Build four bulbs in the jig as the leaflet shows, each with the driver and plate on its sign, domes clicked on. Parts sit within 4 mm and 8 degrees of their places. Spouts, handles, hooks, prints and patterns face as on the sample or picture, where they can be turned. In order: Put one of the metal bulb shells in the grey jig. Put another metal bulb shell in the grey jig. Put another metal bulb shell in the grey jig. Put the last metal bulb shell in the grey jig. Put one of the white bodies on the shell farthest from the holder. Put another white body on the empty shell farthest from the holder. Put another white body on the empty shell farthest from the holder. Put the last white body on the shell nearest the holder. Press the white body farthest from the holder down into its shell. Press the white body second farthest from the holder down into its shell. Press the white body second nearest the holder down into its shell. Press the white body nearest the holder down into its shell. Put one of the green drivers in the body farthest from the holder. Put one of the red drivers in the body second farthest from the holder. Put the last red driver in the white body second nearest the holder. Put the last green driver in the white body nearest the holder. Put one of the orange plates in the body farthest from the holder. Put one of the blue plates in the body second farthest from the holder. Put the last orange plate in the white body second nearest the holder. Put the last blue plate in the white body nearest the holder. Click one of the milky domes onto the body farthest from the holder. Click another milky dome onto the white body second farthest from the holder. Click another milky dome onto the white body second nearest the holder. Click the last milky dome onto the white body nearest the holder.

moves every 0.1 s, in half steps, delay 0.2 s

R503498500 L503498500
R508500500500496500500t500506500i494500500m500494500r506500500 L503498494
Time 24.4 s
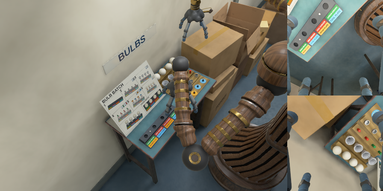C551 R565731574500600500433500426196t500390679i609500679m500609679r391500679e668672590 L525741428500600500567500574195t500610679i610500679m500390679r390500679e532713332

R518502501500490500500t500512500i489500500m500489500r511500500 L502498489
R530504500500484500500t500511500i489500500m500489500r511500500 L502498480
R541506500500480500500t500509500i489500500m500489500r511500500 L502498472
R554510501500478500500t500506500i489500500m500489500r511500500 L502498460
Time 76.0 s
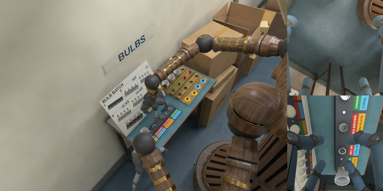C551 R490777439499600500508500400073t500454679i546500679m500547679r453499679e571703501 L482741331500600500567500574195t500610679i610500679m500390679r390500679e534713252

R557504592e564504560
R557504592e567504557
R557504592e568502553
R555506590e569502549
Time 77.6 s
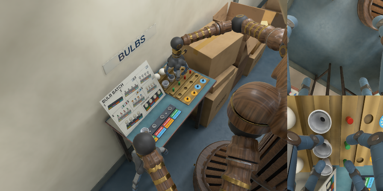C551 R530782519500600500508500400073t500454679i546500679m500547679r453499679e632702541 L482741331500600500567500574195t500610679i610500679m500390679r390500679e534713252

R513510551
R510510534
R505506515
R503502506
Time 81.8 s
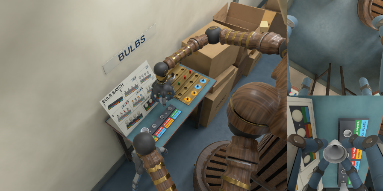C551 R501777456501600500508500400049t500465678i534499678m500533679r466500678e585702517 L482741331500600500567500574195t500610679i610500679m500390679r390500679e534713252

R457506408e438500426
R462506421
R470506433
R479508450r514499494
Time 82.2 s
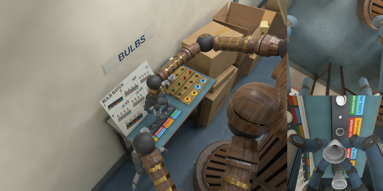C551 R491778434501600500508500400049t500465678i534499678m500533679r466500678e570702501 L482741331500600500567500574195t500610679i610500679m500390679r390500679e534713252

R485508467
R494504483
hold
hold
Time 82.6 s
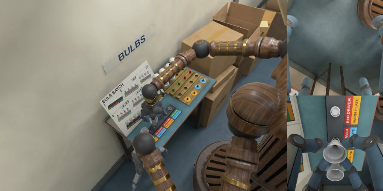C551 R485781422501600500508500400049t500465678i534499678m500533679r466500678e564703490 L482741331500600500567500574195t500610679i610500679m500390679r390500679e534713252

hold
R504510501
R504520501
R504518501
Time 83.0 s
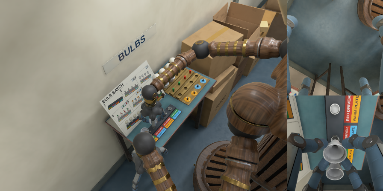C551 R484781422500600500508500400049t500465678i534499678m500533679r466500678e564704490 L482741331500600500567500574195t500610679i610500679m500390679r390500679e534713252

R503512500
R501510501
R503508500
hold
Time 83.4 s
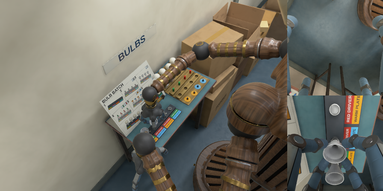C551 R485785422500600500508500400049t500465678i534499678m500533679r466500678e564706490 L482741331500600500567500574195t500610679i610500679m500390679r390500679e534713252

R503504500r514498495
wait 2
R503502500t500505498i493500497m500493497r507499497
R504500501t500501500i499500500m500500501r500501500
Rt500499500i501500500m500501500r499500500
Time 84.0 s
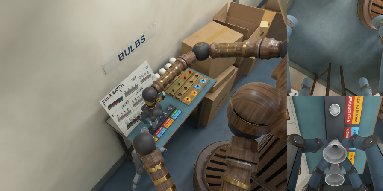C551 R485786422500600500508500400049t500465678i535499678m500533678r466500679e564706489 L482741331500600500567500574195t500610679i610500679m500390679r390500679e534713252

R503500500t500498500i501500500m500501500r499500500
Rt500498500i502500500m500502500r498500500
Rt500497500i503500500m500503500r498500500
Rt500492500i509500500m500511500r490500500
R501494501i509501500
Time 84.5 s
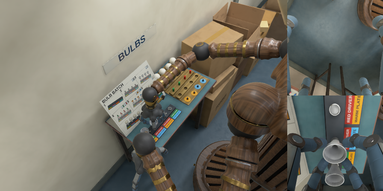C551 R485786422500600500508500400053t500462679i536499679m500535679r464500679e564706489 L482741331500600500567500574195t500610679i610500679m500390679r390500679e534713252

R501484501r492500500e496488499
R504474501t500498500e493480502
R507468507
R513468515
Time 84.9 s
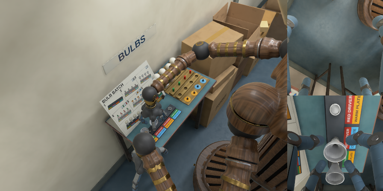C551 R484784422500600500508500400071t500455679i545500679m500545679r455500679e564705490 L482741331500600500567500574195t500610679i610500679m500390679r390500679e534713252

R521474533
R531484551
R542492569
R549496582e552502565
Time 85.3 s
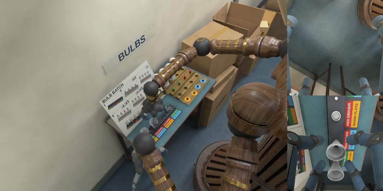C551 R488778427500600500508500400072t500454679i546500679m500546679r454500679e566702495 L482741331500600500567500574195t500610679i610500679m500390679r390500679e534713252

R555500590e559500569
R555502593e563500567
R555504593
R557504594
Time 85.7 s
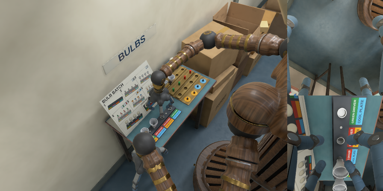C551 R498778446499600500508500400072t500454679i546500679m500546679r454500679e578703510 L482741331500600500567500574195t500610679i610500679m500390679r390500679e534713252

R557506594
R555506593e571498550
R554508595e571494547
R553508596e572494543
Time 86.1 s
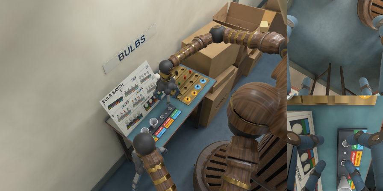C551 R510779467499600500508500400072t500454679i546500679m500546679r454500679e595705524 L482741331500600500567500574195t500610679i610500679m500390679r390500679e534713252

R550506596
R546504598
R538506599
R528506595e549490521
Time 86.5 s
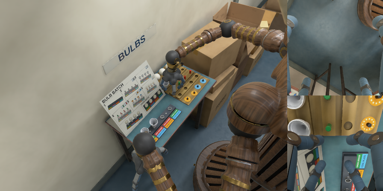C551 R521781488499600500508500400072t500454679i546500679m500546679r454500679e613704534 L482741331500600500567500574195t500610679i610500679m500390679r390500679e534713252

R514504587e530486515
R500504579e514490508
R488504571e499494501
R484506564e493496499
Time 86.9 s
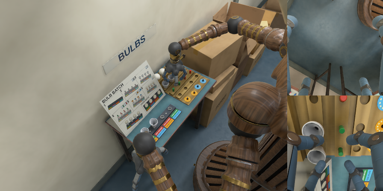C551 R526782507500600500508500400072t500454679i546500679m500546679r454500679e625702539 L482741331500600500567500574195t500610679i610500679m500390679r390500679e534713252

R486510550e489496498
R491512533e490502496
R496506516
hold
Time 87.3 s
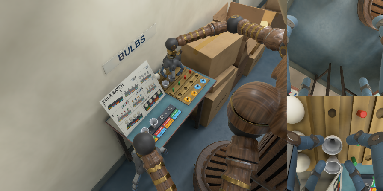C551 R522784521500600499508499400072t500454679i546500679m500546679r454500679e624701540 L482741331500600500567500574195t500610679i610500679m500390679r390500679e534713252

hold
hold
R503512500t500503500i498500500m500497500r503500500
R501524499t500505500i495500500m500495500r505500500
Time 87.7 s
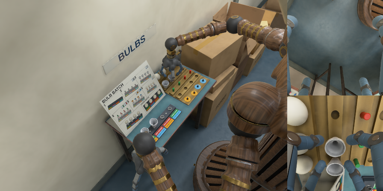C551 R522785523500600500508500400072t500454679i546500679m500546679r454500679e624701539 L482741331500600500567500574195t500610679i610500679m500390679r390500679e535713252

R501526499m500495500r505500500
R503520500t500505500i495500500m500495500r505500500
R503512500t500505500i495500500m500495500r505500500
R503506500t500505500i495500500m500495500r505500500
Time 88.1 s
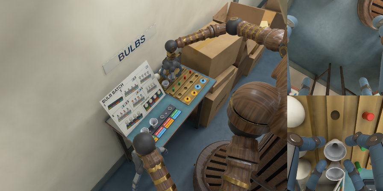C551 R521789522500600500508500400064t500458679i543500679m500542679r458500679e624704539 L482741331500600500567500574195t500610679i610500679m500390679r390500679e534713252

Rt500505500i495500500m500495500r505500500
Rt500505500i495500500m500495500r505500500
Rt500505500i495500500m500494500r505500500
Rt500499500i500500499m500499500r502500500
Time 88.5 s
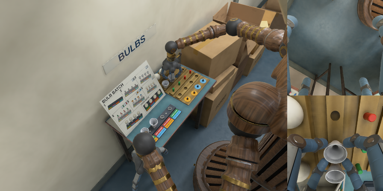C551 R521791522500600500508500400052t500465679i537500679m500536679r464500679e624705538 L482741331500600500567500574195t500610679i610500679m500390679r390500679e535713252

Rt500504498i494500497m500493497r506500497
Rt500508496i489500495m500487494r511500495
R501498501t500512495i485500494m500484493r515500493
R503486500
R503472500
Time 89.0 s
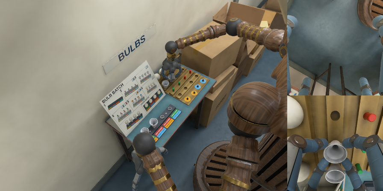C551 R521791522500600500508500400049t500466679i535500678m500535679r466500679e624705538 L482741331500600500567500574195t500610679i610500679m500390679r390500679e534713252

R503456494
R505448486e496472507
R510454466
R514466442
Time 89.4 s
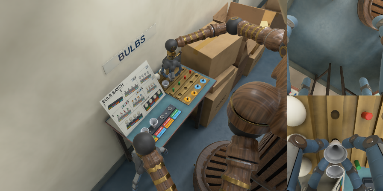C551 R521786522500600500508500400048t500467679i535500678m500534679r467500678e624703539 L482741331500600500567500574195t500610679i610500679m500390679r390500679e535713252

R512480426
R506488415
R494492404e459502486
R481492400
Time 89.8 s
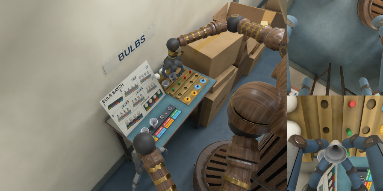C551 R523778510500600500508500400048t500467679i535500678m500534679r467500678e624700540 L482741331500600500567500574195t500610679i610500679m500390679r390500679e535713252

R473492398
R468494396
R464492398e427506461
R463492399e421500456
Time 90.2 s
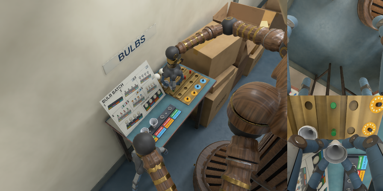C551 R519777488500600500508500400048t500467679i535500678m500534679r467500678e613701535 L482741331500600500567500574195t500610679i610500679m500390679r390500679e534713252

R460494399e421502450
R459496401e425506446
R460498402m501484493e426504441
R462502406e432504441
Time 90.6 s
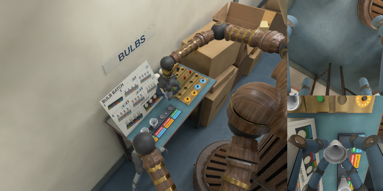C551 R511775466500600501508500400048t500467679i535500678m500534679r467500678e596702526 L482741331500600500567500574195t500610679i610500679m500390679r390500679e534713252

R466508419e443510444
R474516434e455508452
R484522455e472510466
R492522476
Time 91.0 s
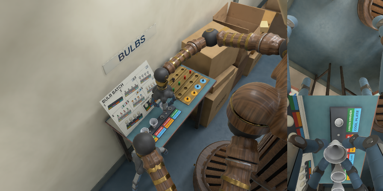C551 R501776445501600500508500400048t500466679i535500678m500534679r467500678e581703513 L482741331500600500567500574195t500610679i610500679m500390679r390500679e534713252

R500514492
hold
hold
hold
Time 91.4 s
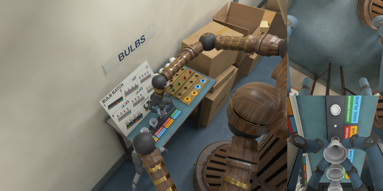C551 R499781439500600500508500400048t500466679i535500678m500534679r467500678e577705508 L482741331500600500567500574195t500610679i610500679m500390679r390500679e534713252

R501508501
R501516501
R501518501
R501512501
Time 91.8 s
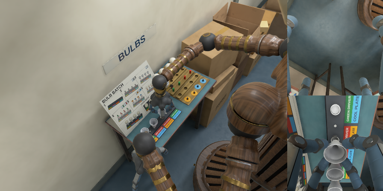C551 R499782439500600500508500400048t500466679i535500678m500534679r467500678e577705508 L482741331500600500567500574195t500610679i610500679m500390679r390500679e534713252

R503510500
R503508500
R503504500
R503504500r512500495
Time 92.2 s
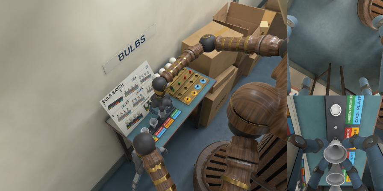C551 R499785439500600500508500400048t500466679i535500678m500534679r467500678e577707507 L482741331500600500567500574195t500610679i610500679m500390679r390500679e534713252

hold
hold
R503500500t500505498i493500498m501492497r506500498
R503498500t500501500i499500500m500499500r501500500
Rt500499500i501500500m500501500r499500500
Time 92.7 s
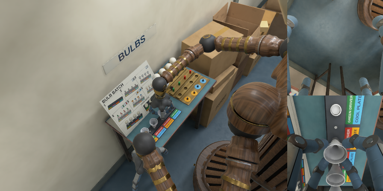C551 R498786439500600500508500400049t500466679i535500678m500534679r467500678e577707507 L482741331500600500567500574195t500610679i610500679m500390679r390500679e534713252

Rt500498500i501500500m500501500r499500500
Rt500498499i502500499m500502499r498500499
Rt500497500i503500500m500503500r497500500
Rt500492500i509500500m500509500r491500500
R503496500t500491500i509500500m500509500r490500500
R503486500t500493500i506500500r492500500
R504476501
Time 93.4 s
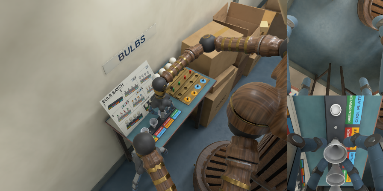C551 R498786439500600500508500400059t500461679i540500678m500539679r462500678e577707507 L482741331500600500567500574195t500610679i610500679m500390679r390500679e534713252

R506466505
R509460511
R516462526e511480521
R527470544e525482535
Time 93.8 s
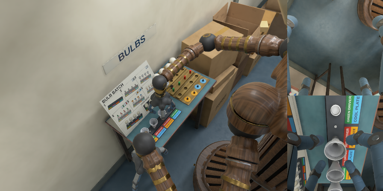C551 R499781439500600500508500400072t500454679i546500678m500546679r454500678e578706508 L482741331500600500567500574195t500610679i610500679m500390679r390500679e534713252

R536478564500504500500e542490545
R542484578500506500500e555494552
R548488586497508500500e564496555
R551492589497510500500
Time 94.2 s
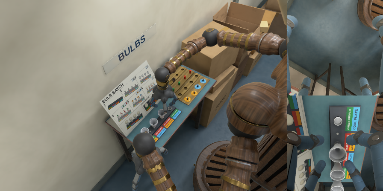C551 R504774449499600500507500400072t500454679i546500678m500546679r454500678e584702516 L482741331500600500567500574195t500610679i610500679m500390679r390500679e534713252

R551496592497514500500
R551498592499514499500
R547498593500514500500e575498540
R541498594499516501500e572496535
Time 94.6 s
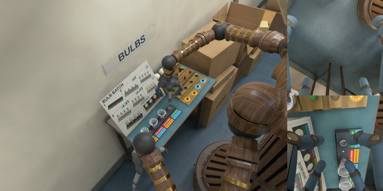C551 R514773468498600498498498400073t500454679i546500678m500546679r454500678e601703529 L482741331500600500567500574195t500610679i610500679m500390679r390500679e534713252

R531498587497516500500e562498528
R521498580497514500500
R508498568500514500500
R496498557500512500500
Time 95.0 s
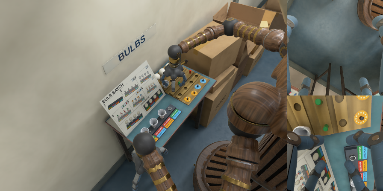C551 R523773488497600497487496401073t500454679i546500678m500546679r454500678e618703537 L482741331500600500567500574195t500610679i610500679m500390679r390500679e534713252

R480498544500510500500
R466500536500508500500
R456508530
R453520524501500501500e461498486
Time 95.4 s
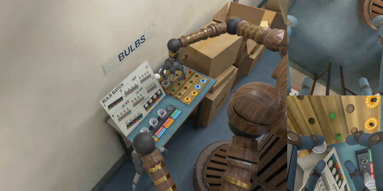C551 R521773501497600496478495403073t500454679i546500678m500546679r454500678e622703538 L482741331500600500567500574195t500610679i610500679m500390679r390500679e534714252

R462536520e468506484
R474546514e478516485
R488544507e487520488
R497534503e494518492
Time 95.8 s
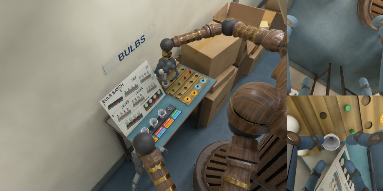C551 R511777507498600496477495403073t500454679i546500678m500546679r454500678e615703535 L482741331500600500567500574195t500610679i610500679m500390679r390500679e534713252

R503518500e498508496
hold
hold
hold
